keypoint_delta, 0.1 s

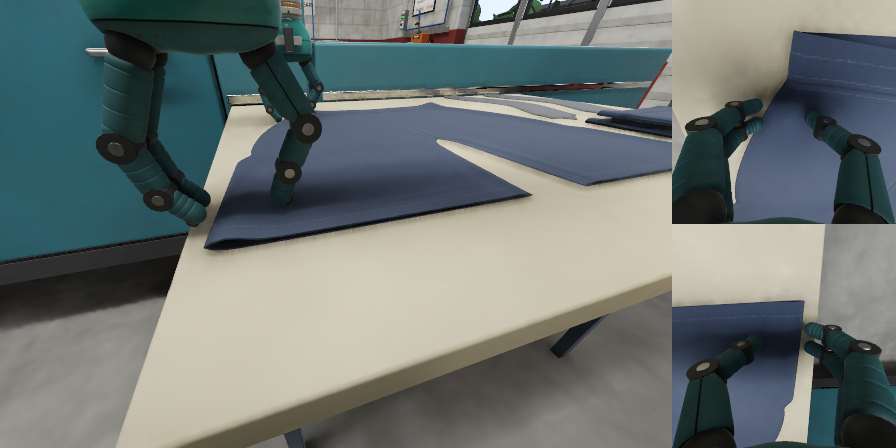R -75 85 165, 0 100 0, -96 0 -29, 46, tips 0 -32 145, 12 30 147, -12 30 147. L -89 90 537, 0 100 0, 96 0 29, 46, tips 0 32 146, 12 -31 146, -12 -31 146. Base. Head 23 34. Camera 907, 0 56 83, 100 0 0

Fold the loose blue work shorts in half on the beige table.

R500503500504499501496499499t500500500i500500500m500500500 L500503500504499501496499499t500501500i500500500m500500500 B500500500
